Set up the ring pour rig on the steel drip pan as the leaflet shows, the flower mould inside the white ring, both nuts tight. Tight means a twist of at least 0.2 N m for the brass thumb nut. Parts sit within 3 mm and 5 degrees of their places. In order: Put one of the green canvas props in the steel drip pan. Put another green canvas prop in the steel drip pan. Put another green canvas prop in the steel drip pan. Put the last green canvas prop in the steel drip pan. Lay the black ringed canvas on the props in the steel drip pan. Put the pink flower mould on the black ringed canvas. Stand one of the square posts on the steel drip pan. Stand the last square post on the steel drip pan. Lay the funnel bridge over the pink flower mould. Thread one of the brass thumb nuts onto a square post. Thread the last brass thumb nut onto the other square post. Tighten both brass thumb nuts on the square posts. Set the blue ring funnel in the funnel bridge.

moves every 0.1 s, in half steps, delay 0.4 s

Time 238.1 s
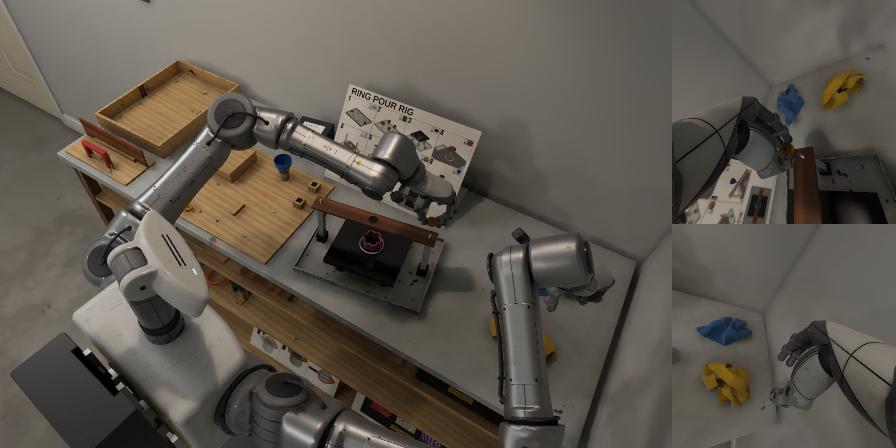C550 R609697378500600500592499540046t514520634i525582635m506582635r489543571e562687291 L560726449500600503400500502017t516464633i525432635m507430635r489454560e447666469

L496498499501500498500t500488496
Lt500487496
Lt500488496
L496498501499500502500t500488496
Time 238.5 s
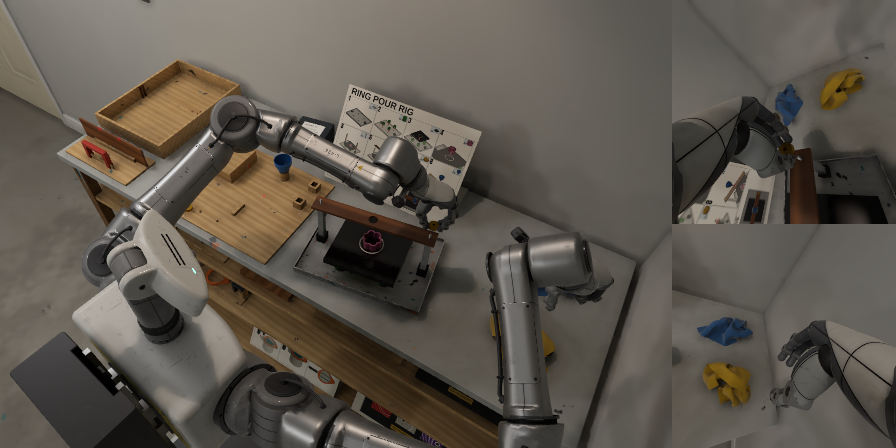C550 R608697379500600500592499540046t514520634i525582635m506582635r489543571e562687291 L561728449500600503400500502017t516465634i525432635m507430635r489454560e448667468

L494500500497500503500t500488496
L494506498497500503500t500488496
L494512500t500488496
L496518501t500488496
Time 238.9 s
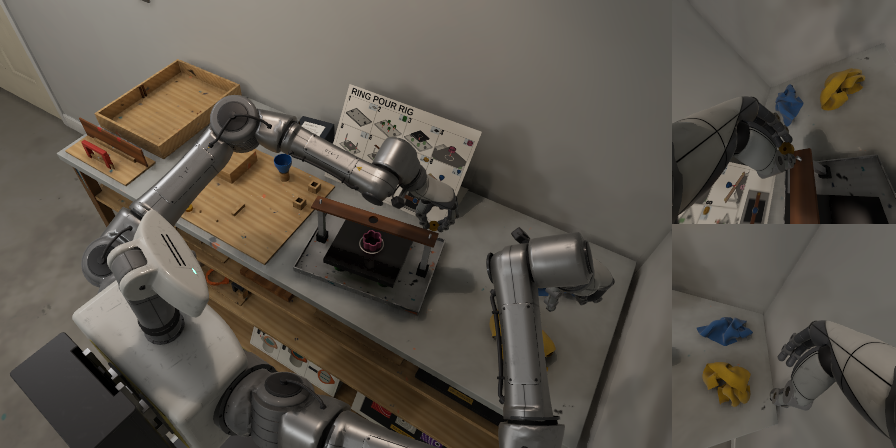C550 R608697378500600500592499540046t514520634i525582635m506582635r489543571e562687291 L561728449501600503400501502017t516465634i525432635m507430635r489454560e448667468

L496524501t500488497
L496526499t500488497
L496522499t500488497
L496516499t500487496
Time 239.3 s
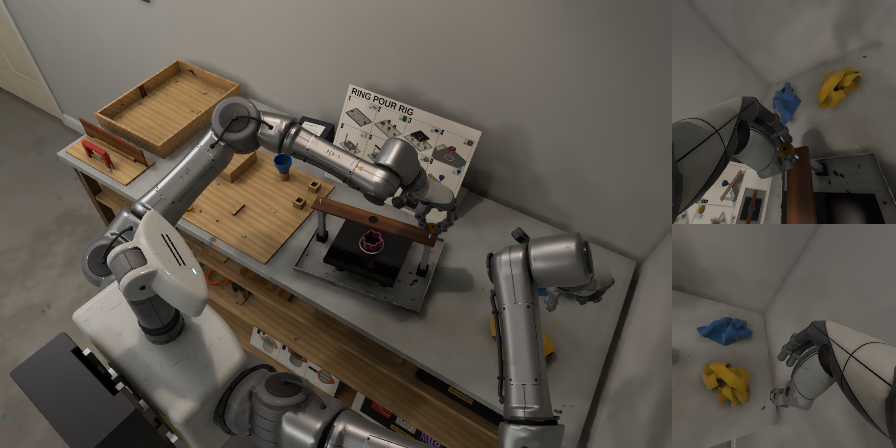C550 R608697378500600500592499540046t514520634i525582635m506582635r489543571e562687291 L560731449499600501400499502017t516465633i525432635m507430635r489454560e449669469

Lt500487496
Lt500487496
Lt500487496i500502500
Lt500487496
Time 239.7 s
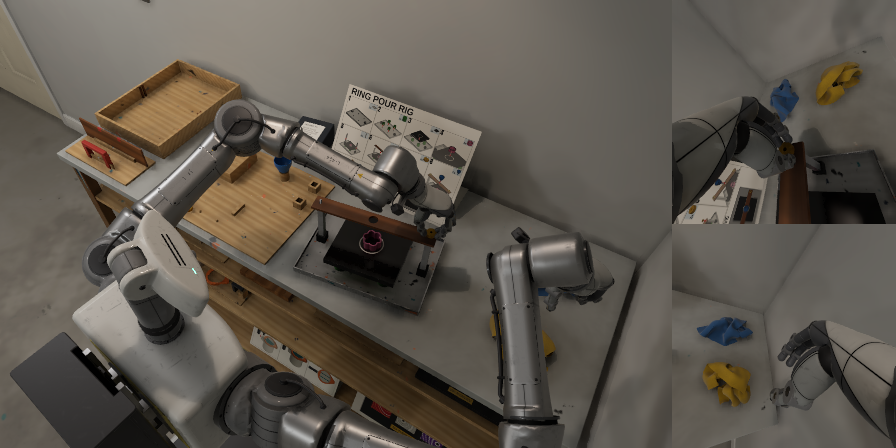C550 R608697379500600500592499540046t514520634i525582635m506582635r489543571e562687291 L560736449498600501400498502017t516465634i525432635m507430635r489454560e449671470

Lt500487496
Lt500490497m500507498
Lt500497499i500501500m500502499
Lt500501500i500499500m500499500
hold
Lt500501500i500499500m500499500
Li500498500m500499500
Lt500503500i500497500m500497500
Lt499509500i500493500m500493500r500501503
Lm500494500r500502506
Lt499506500m500497500r500502508
Lm500501500r500502507
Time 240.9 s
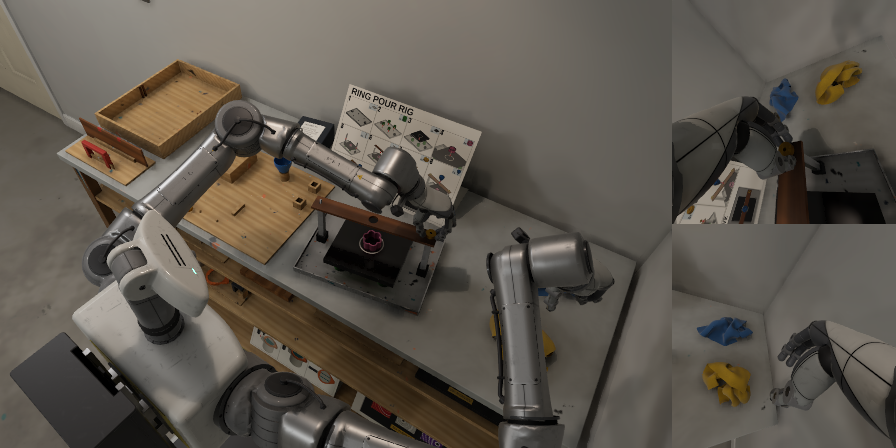C550 R608697378500600500592499540046t514520634i525582635m506582635r489543571e562687291 L560737449499600501400499502021t516467634i525430635m507428635r489454560e449672470

Lr500501505
L496494499r500500503
L496480499r500500502
L493462502t500502500i500498500m500497500e500484492
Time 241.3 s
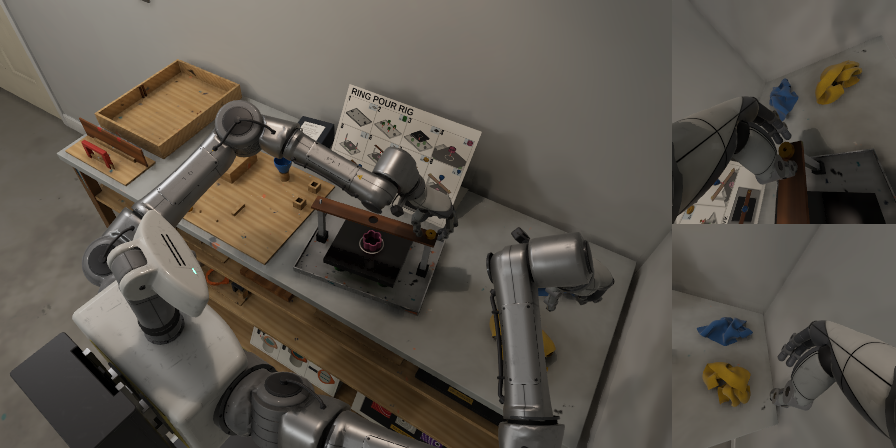C550 R608697378500600500592499540046t514520634i525582635m506582635r489543571e562687291 L560737449499600501400499502036t514475634i525424635m507422635r489456567e449672470

L477450514i500497500e483476501
L458448531500502500500e463476519
L438474549500504500500
L423504563500506500500
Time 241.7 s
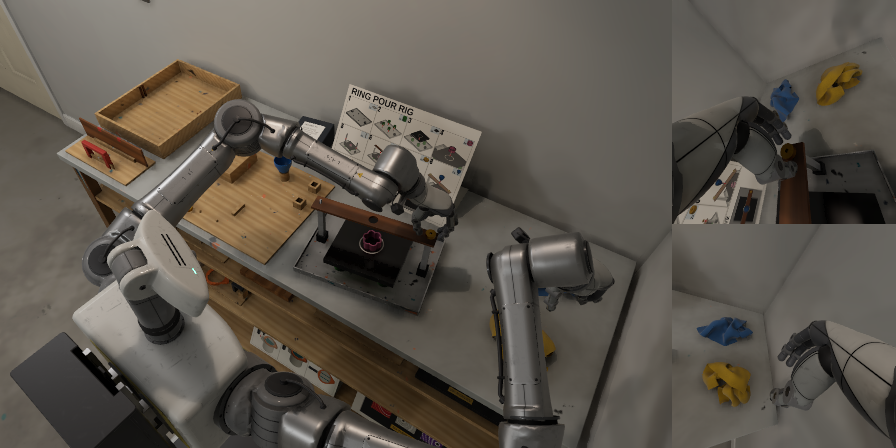C550 R608697379500600500592500540046t514520634i525582635m506582635r489543571e562687291 L560734449499600501400499502036t514476634i525424635m507424635r489457571e449671470

L416522567
L416524567500504500500e427512550
L417524565499506502500e425514545
L417522565499506502500e428518542
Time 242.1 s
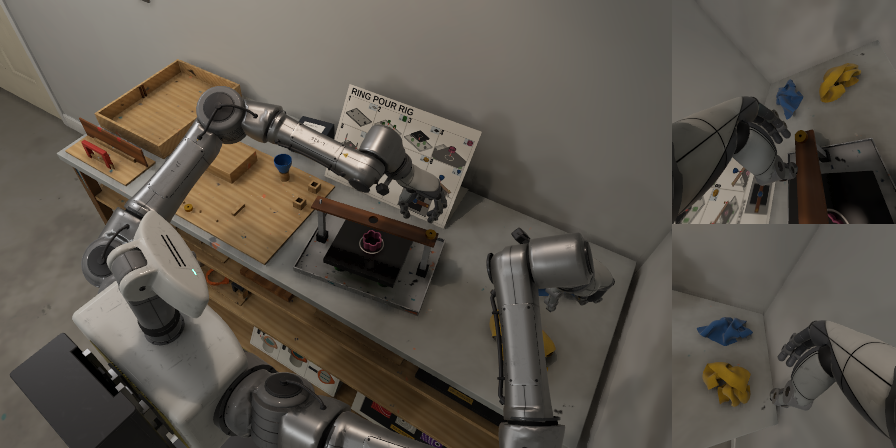C550 R608697378500600501592499540046t514520634i525582635m506582635r489543571e562687291 L550727457499600502400499504040t514477634i526421635m507421635r489457571e440666474

L416524567499504502500e424522539
L417524565498504501500e426522533
L415524563498506501500e425524528
L412522560e424522524
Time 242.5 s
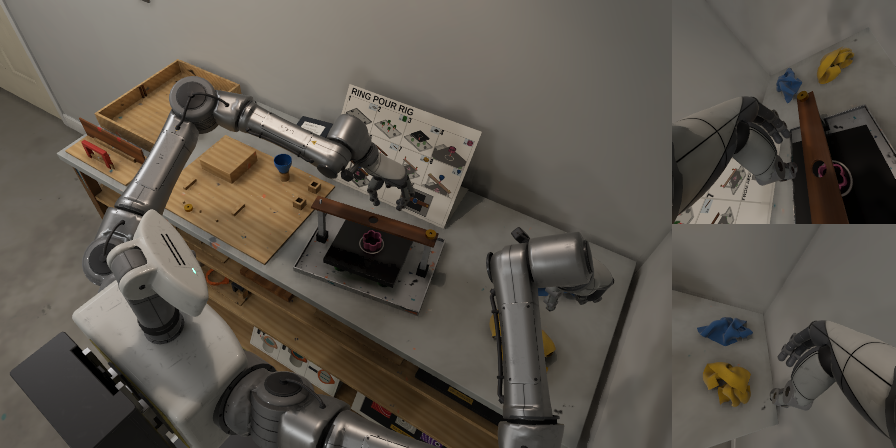C550 R608697378500600501592500540046t514520634i525582635m506582635r489543571e562687291 L533732471500600502400499508040t514477634i526421635m507421635r489457571e423668486

L409522557500504500500e422520519
L408524553500506500500
L406524550499506502500
L404524545499504502500
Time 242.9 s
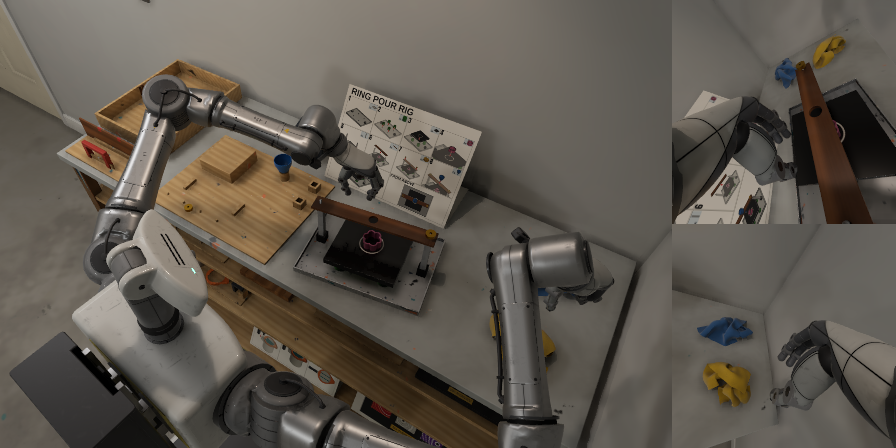C550 R608697379500600501592500540046t514520634i525582635m506582635r489543571e562687291 L515737486500600501401500512040t514477634i526421635m507421635r489457571e405672493

L401524540499504502500e421516500
L400524536499506502500e422516496
L399522531e419516491
L399524527499504502500e423512486
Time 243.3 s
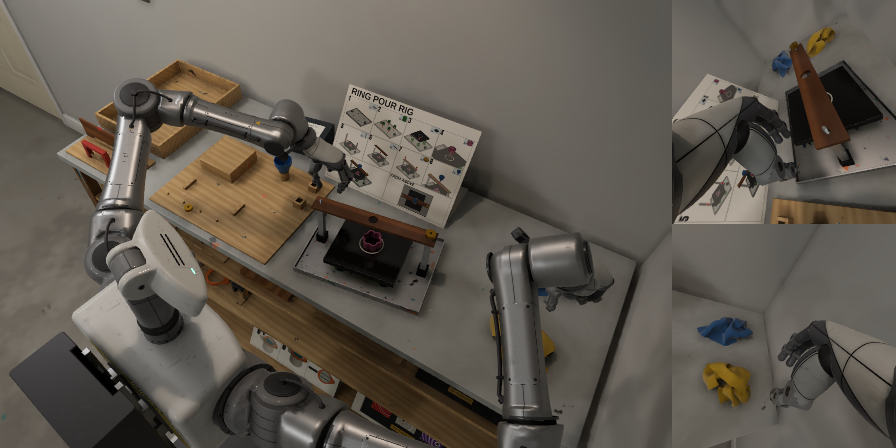C550 R608697378500600501592499540046t514520634i525582635m506582635r489543571e562687291 L495743497500600501401500515040t514477634i526421635m507421635r489457571e386676496

L396524522500506500500
L395522518498506499500
L394522513498504501500
L395524509499504502500
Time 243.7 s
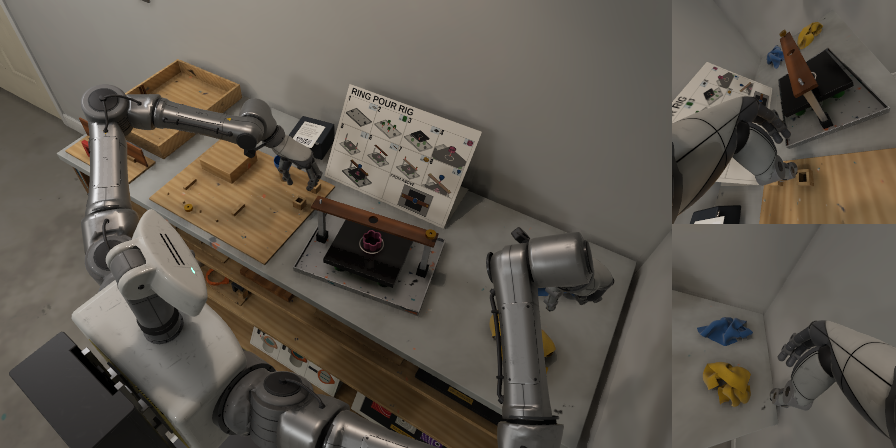C550 R608697379500600501592500540046t514520634i525582635m506582635r489543571e562687291 L473748504500600501402500518040t514477634i526421635m507421635r489457571e367680495

L394522505499506502500
L393522502
L396522501499504502500
L396522501499506502500
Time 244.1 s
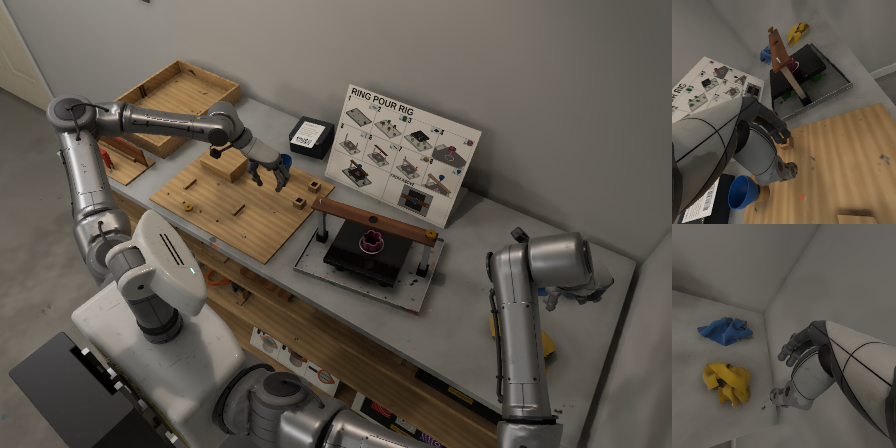C550 R608697379500600500592499540046t514520634i525582635m506582635r489543571e562687291 L451753508501600501402500522040t514477634i526421635m507421635r489457571e348682489

L394522499498506501500
L394522499498504501500
L394522501499504502500
L396520501499504502500
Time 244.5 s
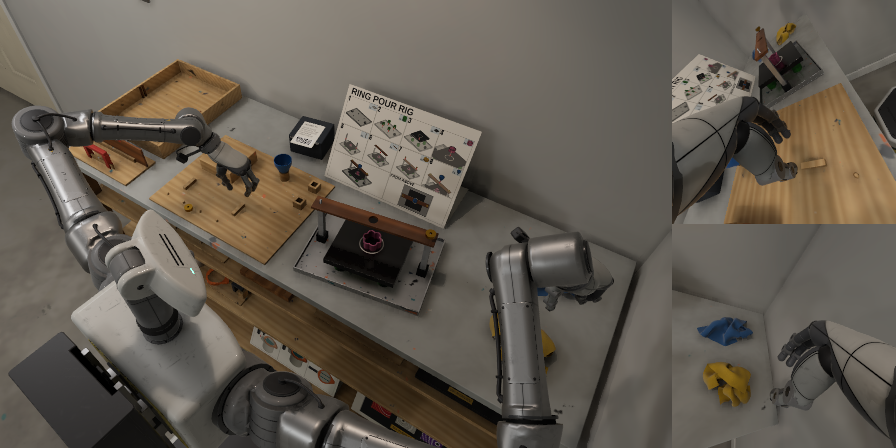C550 R608697379500600500592499540046t514520634i525582635m506582635r489543571e562687291 L428759508500600501403500526040t514477634i526421635m507421635r489457571e331683480

L402520501499504502500
L413520500498504501500
L442524500
L475524499499502502500
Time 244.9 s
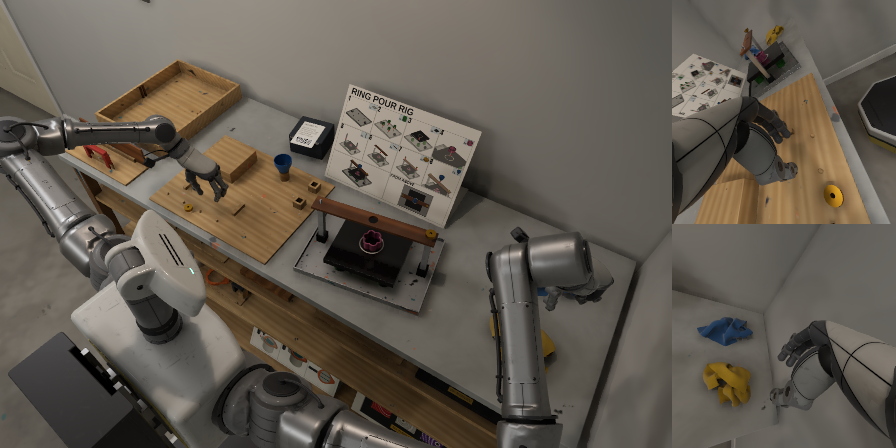C550 R608697379500600500592499540046t514520634i525582635m506582635r489543571e562687291 L405764508501600501404500529040t514477634i526421635m507421635r489457571e320682468

L492516500
hold
hold
hold
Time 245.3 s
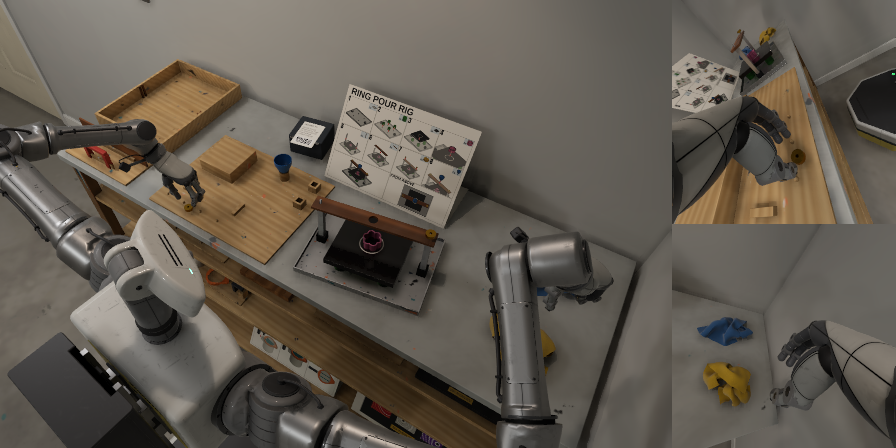C550 R608697379500600500592499540046t514520634i525582635m506582635r489543571e562687292 L390769508501600500405501531040t514477634i526421635m507421635r489457571e314681461

L499512498
L499526498t500498500i500502500m500501500
L498530499t500499500i500501500
L498524499t500495500i500502500m500502500r500500499
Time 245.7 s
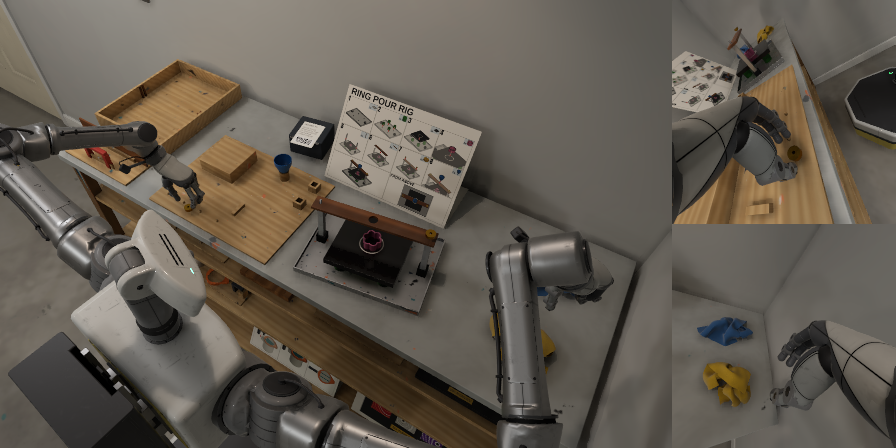C550 R608697379500600500592499540046t514520634i525582635m506582635r489543571e562687292 L389770508500600500405500532040t514477634i526421635m507421635r489457571e314681462

L499514498t500499500m500501500r500499500
Lt500501500i501500500r500500501
Lt500495499i500503500m500502500r500500499
Lt501490498i499505499m499505499r500500497
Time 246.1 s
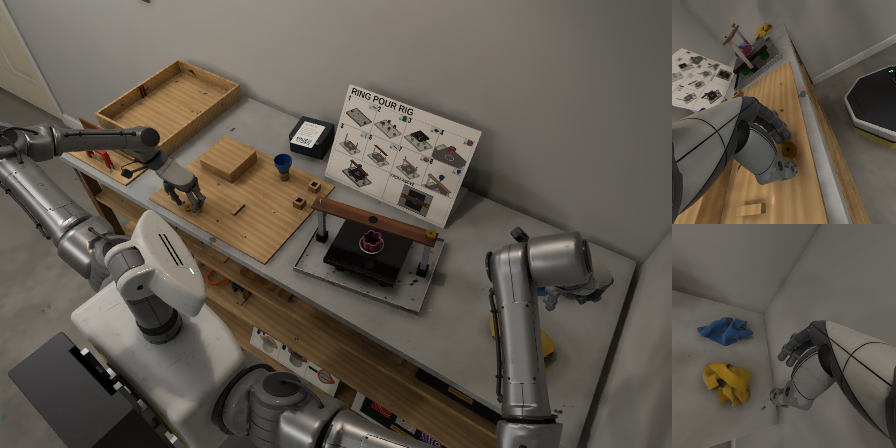C550 R608697379500600500592499540046t514520634i525582635m506582635r489543571e562687292 L389775508500600500405500532038t514476634i525422635m507422635r489457571e315682463

Lt501486497i499507499m499506499
Lt501489498i499507499m500506499r500500497
Lt500492498i500506499m500504499r500500497
Lt499494499i500506499m500504499r500500497
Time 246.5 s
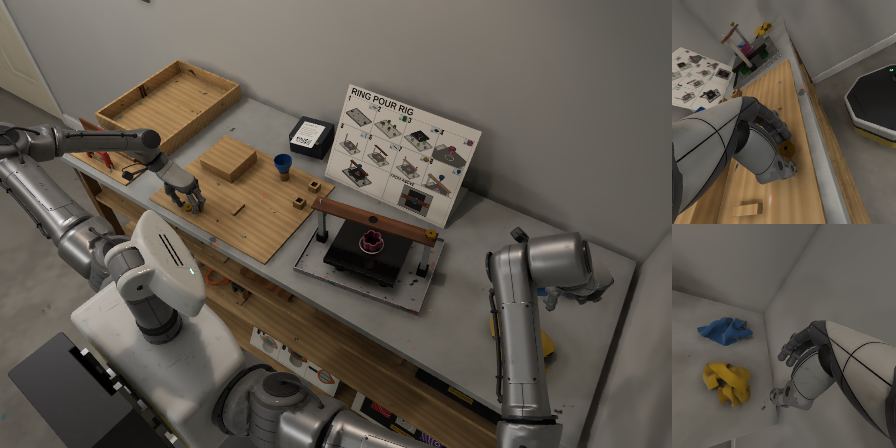C550 R608697379500600500592499540046t514520634i525582635m506582635r489543571e562687291 L389776508500600500405500531034t515473634i526423635m507423635r489457571e316682464

Lt500494499i500506499m500505499r500500497
L498496499t500493499r500499497
L498480499t500492498i499506499m500505499r500499497
L499464498t500490498m500505499r500499497
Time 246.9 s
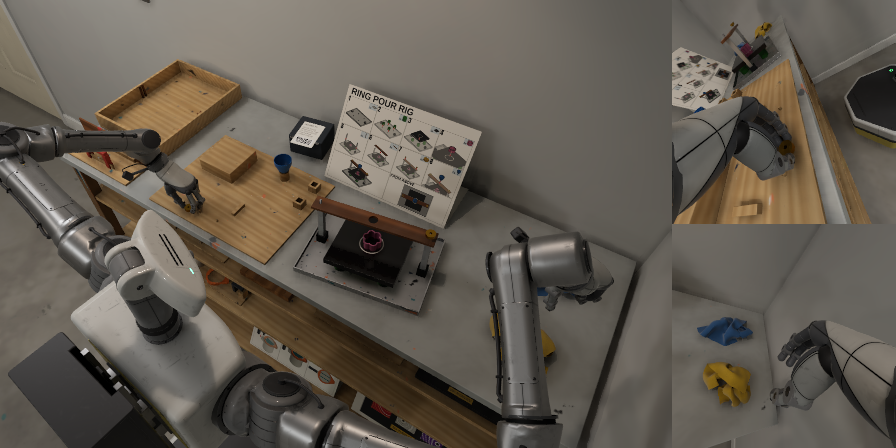C550 R608697379500600500592499540046t514520634i525582635m506582635r489543571e562687292 L389776508500600500405500531019t516464632i525428635m507428634r489456567e316682464

L499458498t500490497
L499462498t500490497i499506499r500499498
L501478498t501489497m500506498
L500492500t501490497r500498499
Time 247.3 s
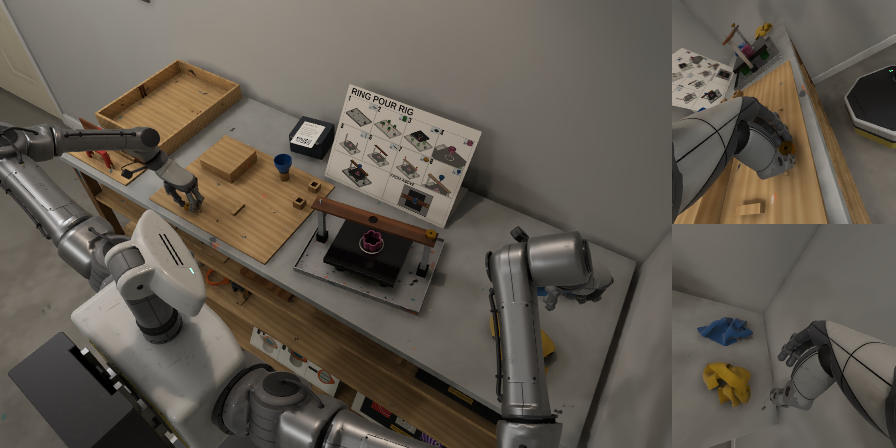C550 R608697379500600500592499540046t514520634i525582635m506582635r489543571e562687292 L389774508500600500405500531018t516464633i525430635m507430634r489455563e315682463

Lt501489497i499507498
Lt501489497
Lt501489497
hold
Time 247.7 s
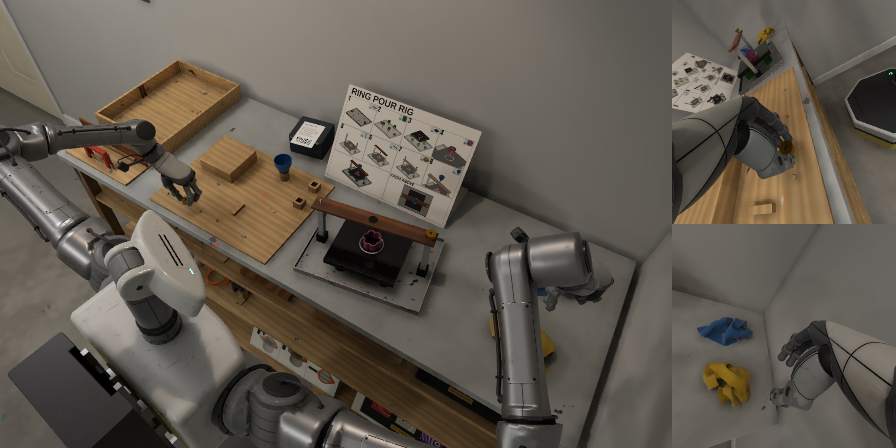C550 R608697379500600500592499540046t514520634i525582635m506582635r489543571e562687292 L389768508500600500405500532018t516464633i525430635m507430635r489454561e314681461

R498500499t500502500i500499500m500499500 L501496498
R491502510500496500500t500503500 L510492501500494500500
R480506525500492500500t501508499i500497500m500497499r500500498 L521486506500486500500
R468516545500488500500t500501500i500501500m501500500r500500501 L537482511500476500500
R457526563500482500500t500499500i500499500m500499500r500500501 L552478515501468498500
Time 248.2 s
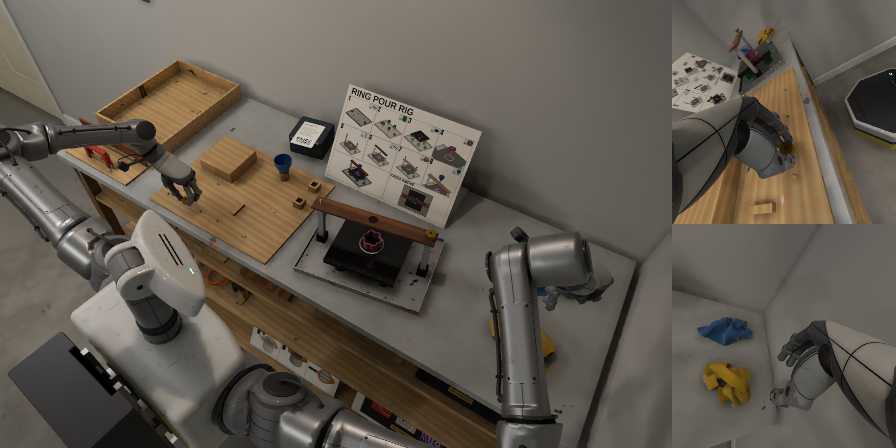C550 R608697379500600500592499540046t514520634i525582635m506582635r489543571e562687292 L389768508500600500405500532018t516464633i525430635m507430635r489453560e314681461

R450530573500480500500r500500501 L560476517501464498500
R447530576500478500500 L562476516500464500500
R444530578502478501500 L562474516500462500500
R444532578502478501500 L564472516501462498500
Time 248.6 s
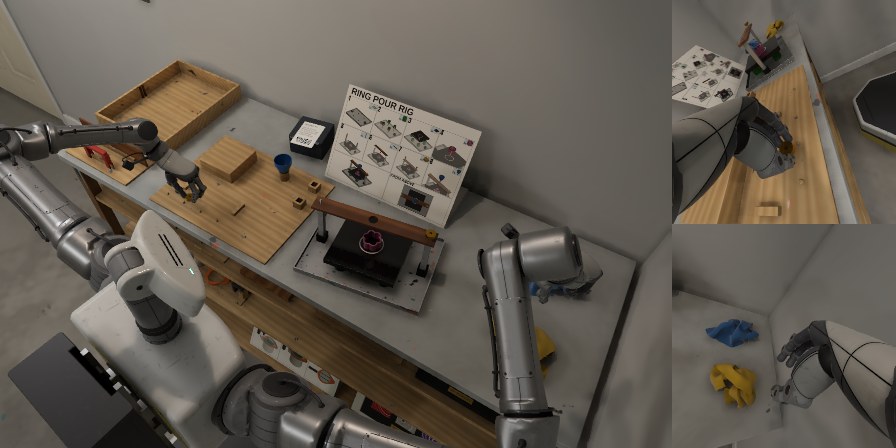C550 R604699384501600500589499545038t514525634i525580635m506580635r489543570e564689295 L394765509499600500402500522018t516464633i525430635m507430635r489453560e314680461

R444532578502478501500 L564474516502462499500
R444532578500478500500 L564474516502460499500
R444532578500476500500e514524567 L565472514502460499500e528504531
R444532578502476501500e510522565 L564474510501462498500
